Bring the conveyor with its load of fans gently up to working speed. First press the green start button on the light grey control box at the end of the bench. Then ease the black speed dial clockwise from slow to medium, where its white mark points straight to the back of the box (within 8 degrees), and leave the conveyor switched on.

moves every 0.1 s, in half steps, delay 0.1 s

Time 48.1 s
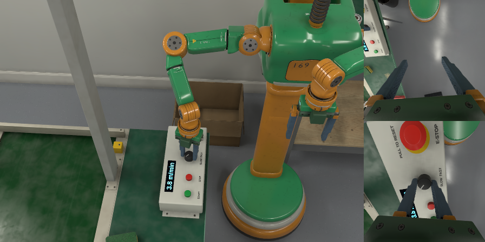C551 R498793446499600500592501460032e489705488 L575723413500600500600500492080e618668440

R504500501498530499500
R506500502500530497500
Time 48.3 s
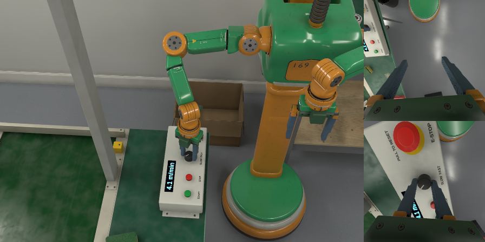C551 R498793446499600500588501452032e489705488 L575723413500600500600500492080e618668440

R506500502500530497500
R506500502498530499500
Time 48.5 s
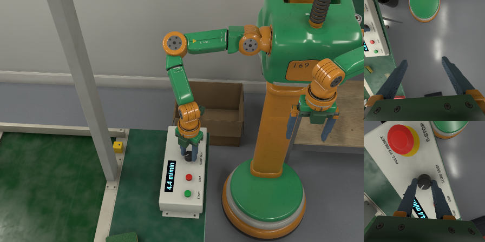C551 R498793446499600500580501440032e489705488 L575723413500600500600500492080e618668440

R507500501498530499500
R507500501500530497500
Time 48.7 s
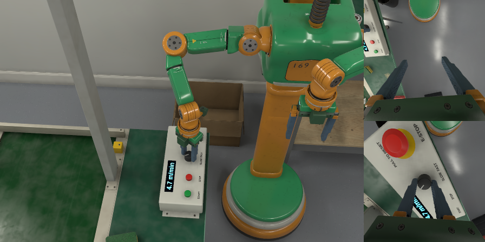C551 R498793446499600500575501434032e489705488 L575723413500600500600500492080e618668440

R507500501500530497500
R507500501498530499500
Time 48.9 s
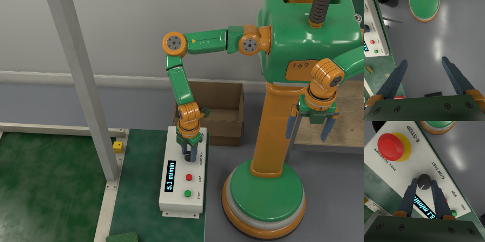C551 R498793446499600500567501425032e489705488 L574723413500600500600500492080e618668440

R507500501498530499500
R507500501498526499500
